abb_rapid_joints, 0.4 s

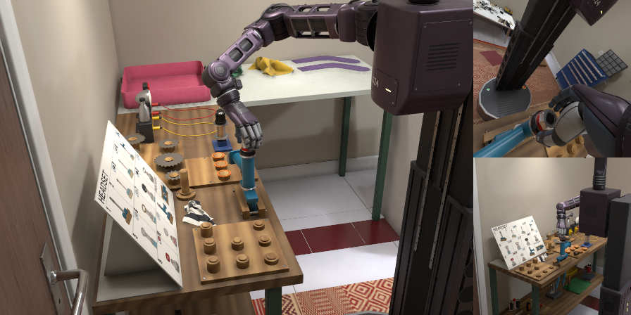R joints 82 60 -106 97 123 -72 -102, 385 -221 1003, 0 0 -100, -59 81 0, 46, tips 12 10 105, 18 68 106, 3 69 106, -11 69 102, -23 71 91. Torso joints 799. Base. Camera 611 913 1557, -15 -88 -46, -98 19 -4
MoveAbsJ [82.3,60.3,-105.6,96.6,122.5,-71.6,-101.9], vmax, fine, tool0;
g_MoveTo 46.1;
Set_thumb [12.5,10.2,104.8];
Set_index [17.8,68.5,105.6];
Set_middle [2.9,69.3,105.6];
Set_ring [-10.5,69.3,102.0];
Set_little [-22.9,71.0,91.5];
Set_torso [799.0];
Set_base [0.0,0.0,0.0];

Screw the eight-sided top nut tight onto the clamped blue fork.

MoveAbsJ [85.4,55.9,-110.7,94.1,122.9,-75.8,-111.7], vmax, fine, tool0;
g_MoveTo 46.2;
Set_thumb [12.7,10.1,104.8];
Set_index [17.8,68.6,105.6];
Set_middle [3.0,69.2,105.5];
Set_ring [-10.4,69.2,101.8];
Set_little [-23.6,70.2,92.1];
Set_torso [803.2];
Set_base [0.1,0.0,0.0];
